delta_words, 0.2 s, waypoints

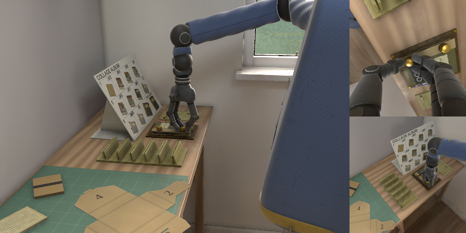R 22 605 1521, 0 100 1, -80 -1 60, 18, tips 0 -20 176, 15 20 178, -15 21 178. Base. Camera 654, -1 35 94, 100 2 0

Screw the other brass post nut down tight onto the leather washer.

R right 1 away 1 ccw 24 open 9t500495501i500505500m500503500 B500500500
